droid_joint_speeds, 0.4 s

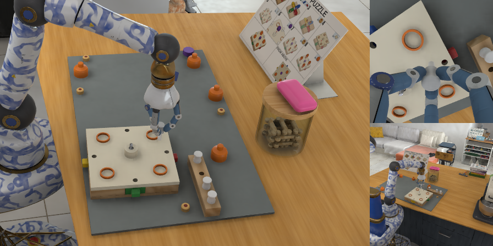R joints 17 7 -9 101 1 71 41, 422 -175 126, 1 -1 -100, 38 -93 2, 14, tips 0 -16 146, 14 8 146, -11 6 146. Torso joints 432. Base. Camera 17 -1304 1152, 30 71 -64, 94 -32 9

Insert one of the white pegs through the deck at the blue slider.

[-0.19, -0.53, 0.16, 0.62, -0.08, -0.10, 0.38, 1.00, 0.000, 0.000, 0.000, 0.000, 0.000, 0.000, 0.000, 0.000, 0.000, 0.000, 0.000, 0.000, 0.000]
